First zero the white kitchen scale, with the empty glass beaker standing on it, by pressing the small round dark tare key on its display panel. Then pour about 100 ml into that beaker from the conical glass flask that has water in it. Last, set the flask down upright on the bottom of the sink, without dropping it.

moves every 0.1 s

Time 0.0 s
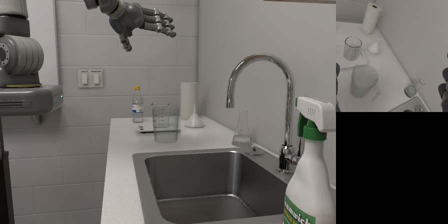C509 R479470510547535581586463466152t500408676i530590678m500590678r470590678e370390484

hold
Rt500509504i500495502m500495502r500495502
Rt500540512i500476509m500476509r500476509
Rt500581510i500449513m500449513r500449513
Rt500612491i500435509m500435509r500435509
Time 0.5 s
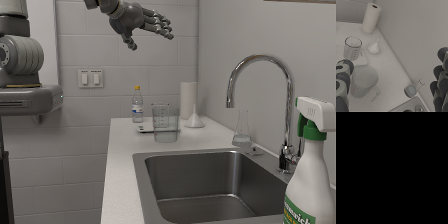C509 R479470510547535581586463466107t500439687i530569687m500569687r470569687e370390484

Rt500604474i500442502m500442502r500442502
Rt500570472i500464498m500464498r500464498
Ri500489499m500494500r500489499
Rt500519488i500498499m500489499r500498499
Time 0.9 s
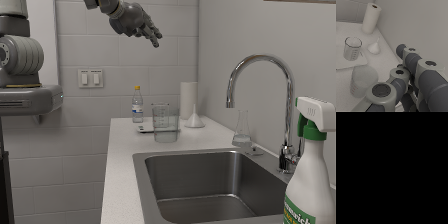C509 R479470510547535581586463466000t500519677i530514689m500535692r470514689e370390484

Rt500512491i500495490m500473488r500495490
Rt500492499i500493470m500467467r500493470
Rt500483499i500500451m500477448r500500451
Rt500479501i500508458m500483451r500508458
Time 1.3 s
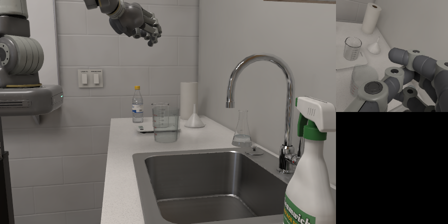C509 R479470510547535581586463466000t500521670i530504660m500536677r470504660e370390484

Rt500478505i500510474m500480457r500510474
Rt500492500i500505490m500490476r500505490
Rt500493500i500503496m500500493r500503496
Rt500496501i500502498m500500497r500502498
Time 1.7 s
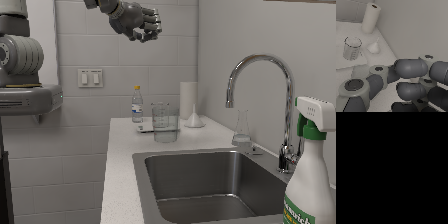C509 R479470510547535581586463466000t500502673i530513633m500517635r470513633e370390484

R501503507499500501500
R502507517498500503500m500499498
R503512530496501504500t500500501m500499499
R504516542495502506500
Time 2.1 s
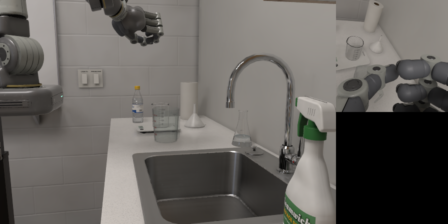C509 R480473517546540580588465467000t500499675i530514632m500516633r470514632e370390485

R503519549494502507500m500499500
R502520550493501507500
R501520550493501507500t500501501m500498500
R500520549494502508500
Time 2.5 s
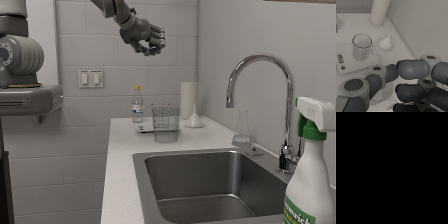C509 R481482538542552575591472469000t500499676i530514632m500515633r470514632e371390486

R498520549494502508500t500501500
R497520550493502507500
R493521549493502507500
R488522548494502507500
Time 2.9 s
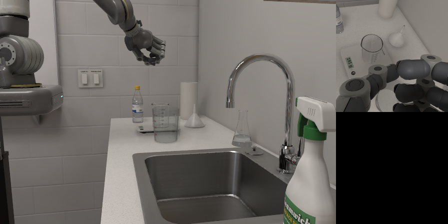C509 R479492560537564568593480468000t500500676i530514632m500514633r470514632e378390486

R482523544494501507500
R477525540494501507500
R477532533494502506500
R480539525494502506500
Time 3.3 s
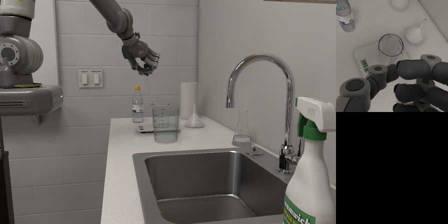C509 R470504577531573561594487468000t500500676i530514632m500514633r470514632e389391488

R484545516494501507500
R488549509495501506500
R490551503495501506500
R491552499494501507500
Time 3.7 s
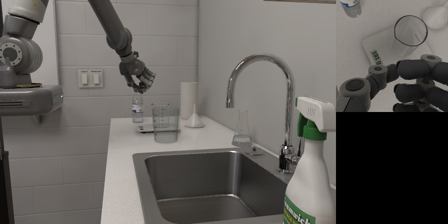C509 R464526582524581554594494467000t500500676i530514632m500514633r470514632e408396492

R493547498495501506500
R495539497496501505500
R497529496497501504500
R497521497498500502500
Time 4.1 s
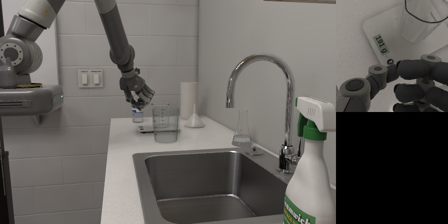C509 R462544581518586548594500466000t500500676i530514632m500514633r470514632e425404495

R498512499498500501500
R500504499
R499499500500500500500
hold
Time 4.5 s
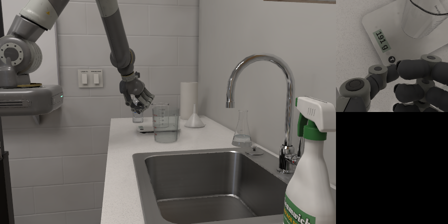C509 R461547581517587547594500466000t500500676i530514632m500514633r470514632e427406496

hold
R500502502
R502509507
R505518512
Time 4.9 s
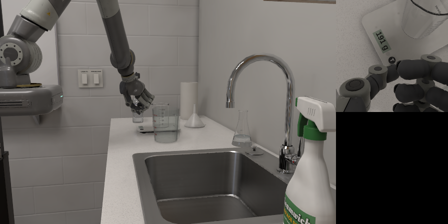C509 R462548582517587547594500466000t500500676i530514632m500514633r470514632e430408496

R507528515
R506533516
R503528510
R501519504
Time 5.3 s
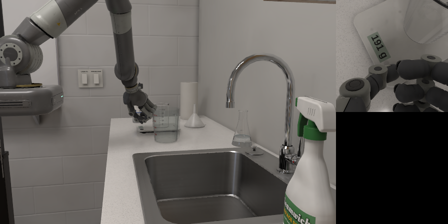C509 R464561588517587547594500466000t500500676i530514632m500514633r470514632e447422496

R501509500
hold
hold
R499500500
